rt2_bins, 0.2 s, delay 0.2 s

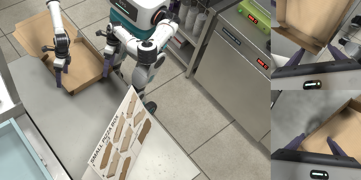R 547 -22 896, 16 11 -98, -80 -57 -20, 103. L 336 111 929, 29 16 -94, -83 -46 -33, 104. Base. Camera 1094 879 2417, -44 -32 -84, -71 70 10

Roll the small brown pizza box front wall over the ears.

0 127 129 128 127 128 136 48 134 120 129 129 124 82 49 128 128 128
